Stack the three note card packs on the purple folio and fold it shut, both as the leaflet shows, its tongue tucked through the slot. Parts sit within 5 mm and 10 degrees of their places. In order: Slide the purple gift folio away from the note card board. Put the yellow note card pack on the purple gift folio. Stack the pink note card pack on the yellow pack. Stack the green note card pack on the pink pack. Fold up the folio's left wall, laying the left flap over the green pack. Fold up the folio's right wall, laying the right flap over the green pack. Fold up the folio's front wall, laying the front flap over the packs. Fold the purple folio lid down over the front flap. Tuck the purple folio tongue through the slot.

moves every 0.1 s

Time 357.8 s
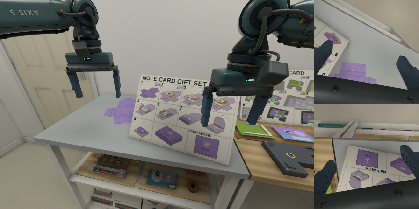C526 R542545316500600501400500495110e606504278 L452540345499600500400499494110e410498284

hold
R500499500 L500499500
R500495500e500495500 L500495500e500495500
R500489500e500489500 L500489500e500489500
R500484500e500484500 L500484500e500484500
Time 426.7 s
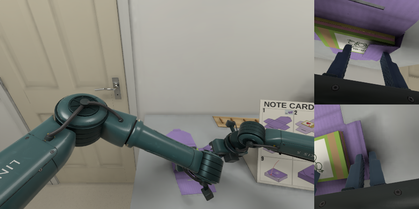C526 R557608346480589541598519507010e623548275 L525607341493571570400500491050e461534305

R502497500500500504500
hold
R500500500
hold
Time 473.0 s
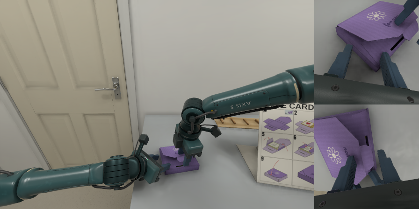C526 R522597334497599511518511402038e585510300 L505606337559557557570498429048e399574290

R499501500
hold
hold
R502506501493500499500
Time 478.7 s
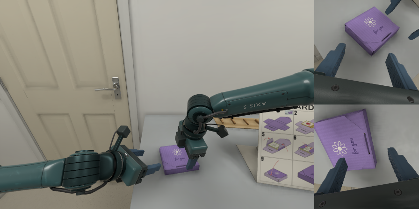C526 R523590331496598518516518403070e592511296 L493589325559557557571499429070e387563284

R501486496
hold
hold
hold
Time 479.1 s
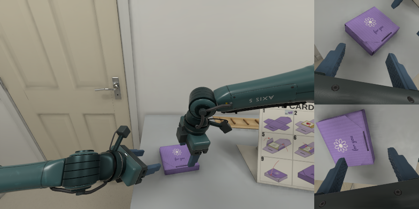C526 R523586330496598517516518403070e593509295 L493589325559557557571499429070e387563284

hold
hold
hold
hold
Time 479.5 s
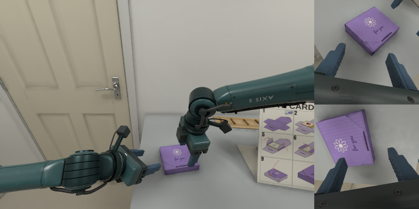C526 R523586330496598517516518403070e593509295 L493589325559557557571499429070e387563284

hold
hold
hold
hold
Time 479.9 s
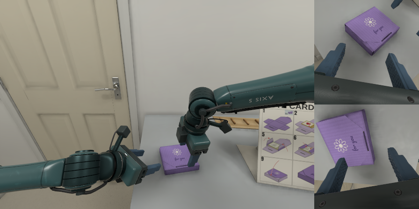C526 R523586330496598517516518403070e593509295 L493589325559557557571499429070e387563284

done
